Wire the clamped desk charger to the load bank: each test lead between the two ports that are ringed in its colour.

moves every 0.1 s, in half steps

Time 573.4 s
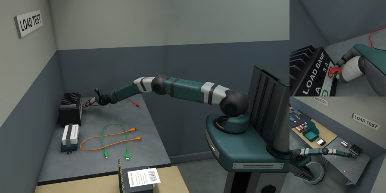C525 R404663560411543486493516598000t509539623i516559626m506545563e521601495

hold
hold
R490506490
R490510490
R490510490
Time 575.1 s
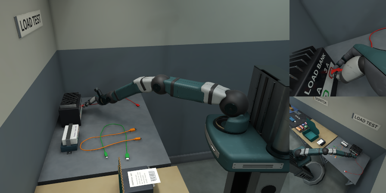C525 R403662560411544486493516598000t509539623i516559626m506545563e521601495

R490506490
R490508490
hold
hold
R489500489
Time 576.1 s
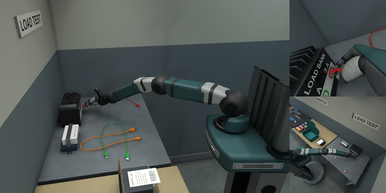C525 R403663560411543486493516598000t509539623i516559626m506545563e521601495

hold
hold
R487502490500498500500
hold
hold
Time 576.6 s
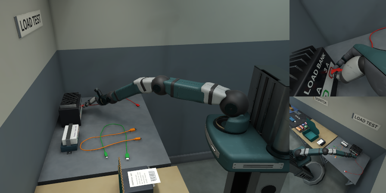C525 R403663560411543486493516598000t509539623i516559626m506545563e521602495

R490500490
R490498490
hold
R489500489
R489504489
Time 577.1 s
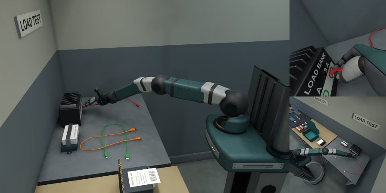C525 R403663560411543486493516598000t509539623i516559626m506545563e521601495

R489506489
R489508489
R489506489
R489502489
R489498489
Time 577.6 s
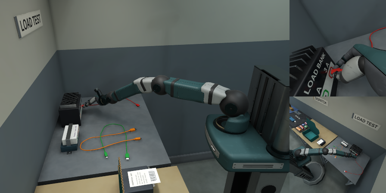C525 R403663560411543486493516598000t509539623i516559626m506545563e521601495

hold
hold
R489502489
R489506489
R489508489
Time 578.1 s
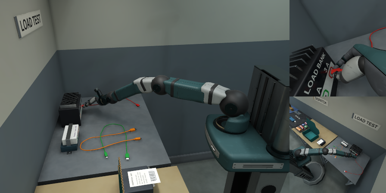C525 R403663560411543486493516598000t509539623i516559626m506545563e521601495

hold
R489504489
R487502490
hold
R489502489
hold
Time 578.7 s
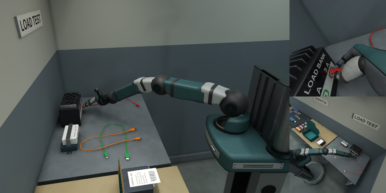C525 R403663560411543486493516598000t509539623i516559626m506545563e521601495

hold
R489500489
R489498489
hold
hold
R487504490
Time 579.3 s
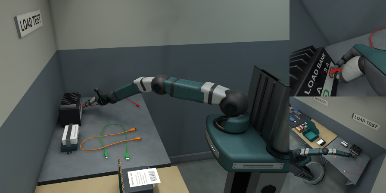C525 R403663560411543486493516598000t509539623i516559626m506545563e521601495

R487506490
R489506489
hold
R487502490
R487498490
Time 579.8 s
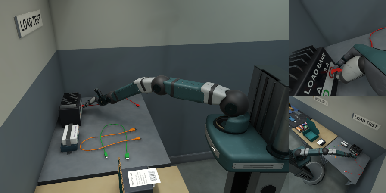C525 R403663560411543486493516598000t509539623i516559626m506545563e521602495

hold
hold
R489504489
R489506489t511529487i507466483
R487508490
R487506490
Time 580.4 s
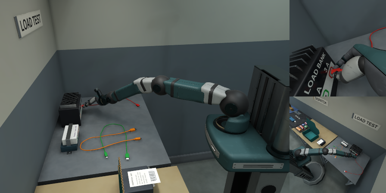C525 R403663560411543486493516598000t510539623i516559626m506545563e521602495

R487504490
R487502490
hold
hold
R494502492t505515495i503482494
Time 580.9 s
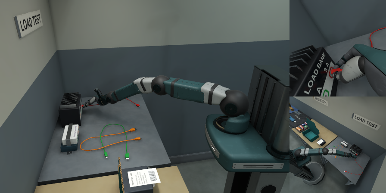C525 R403663560411543486493516598000t510539623i516559626m506545563e521602495

R500502492t501500500i500499500
R501502493t500498500i500502500
R501500493t500496500i500503499
R506494497501500499500t501489500i499508498m500500502
R516486501t503490501m500499505
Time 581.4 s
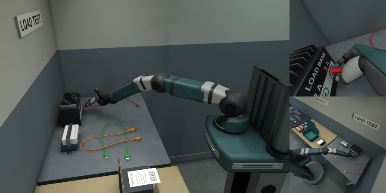C525 R404662559411544486492515599008t510532624i515566626m506545564e521598495

R521476504500502500500t504492501m500499504
R523468503500502500500t504497501i500500499m500499507
R523460503i501498500m500500504
R525454503501502499500m500501504
R523458503m500500502
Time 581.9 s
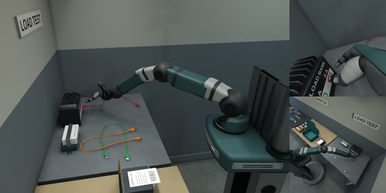C525 R411652560411544488494515599014t514527625i516568625m506544571e523585495

R517466503i500499500m500500502
R507482499m500500502
Rm500500502
R499500499
R500500500
R501500496t501506500i500495500
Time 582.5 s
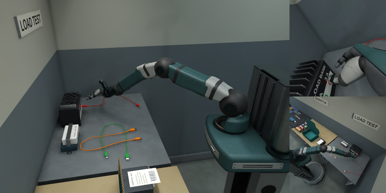C525 R412649560411544489495515599013t514527625i516568625m507543574e525579495

R505500477501496496500i500491501
R509502453506492491500i500496500
R513502423508486489500t500504500i500495500
R517504402511482486500t500508498i501493498
R520504382511478483500t500501500i500499500
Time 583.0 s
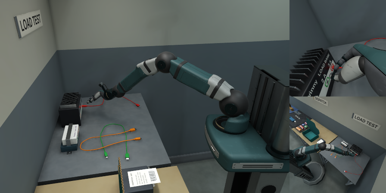C525 R415650546416551483486510599002t515535624i516559625m507543574e525570490

R521504373513474481500t501509497i502491497m500500499
R521504364513472481500t500498501i500501501m499500500
R521504364511472483500
R521506364511472483500m500500501
R521508364513470484500i499502500
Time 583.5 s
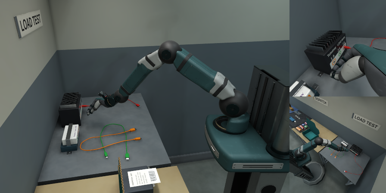C525 R422652513430566471465503594000t515536625i516558626m506543574e528556477

R520516368511470486500
R517524377510472487500
R516536392508476489500
R513542409506480491500
R509540431504484493500
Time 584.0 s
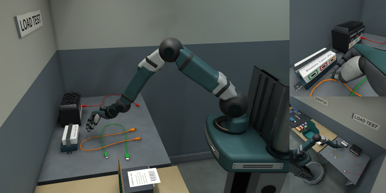C525 R428659484445575463445500583000t515535625i516558625m506543575e527552467

R505530452504488496500
R503516472
hold
hold
hold
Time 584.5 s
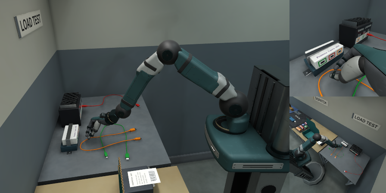C525 R429663478448577462440500580001t515535625i516558625m506543575e525553465

R500522500
R500542500
R500548500
R499538501
R499528516500502500500
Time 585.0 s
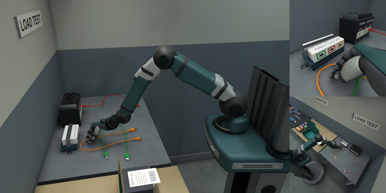C525 R429672478448577462440500580001t515535625i516558625m506543575e521559466

R499518533500506500500
R496508552500508500500
R496504567500510500500
R495504574500512500500t497501499
R495504576499512499500
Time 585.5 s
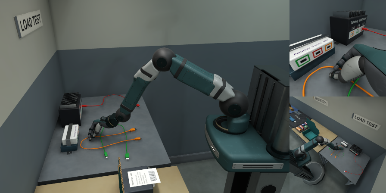C525 R428674490445576466446500584001t518535625i516558625m506543575e521563471

R496504575500512500500t496501499
R495502576500512500500t496501499i500502501
R497502578501510499500
R499504578501510499500t496501500
R511504575500512500500t496501500
